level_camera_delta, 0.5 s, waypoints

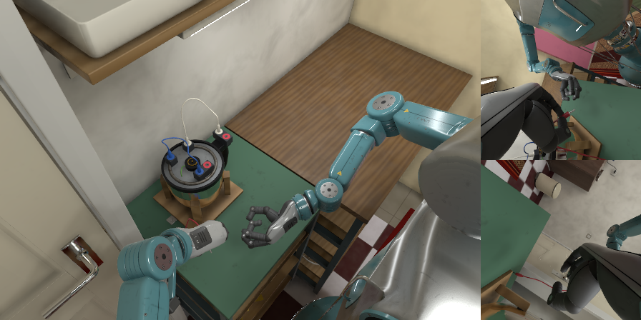R 7 785 383, -92 24 29, -30 0 -95, 13, tips 17 27 106, 17 67 108, 6 43 74. L -73 702 305, -14 91 39, -88 7 -47, 0, tips 18 -37 106, 19 -53 108, 6 -46 62. Base. Camera 911, 0 80 59, 100 0 0

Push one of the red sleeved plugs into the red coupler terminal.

R500500501500499500499t500500500i500499499m500500500 L535424518530516518501t501488494i503512491m500500500 B500500500
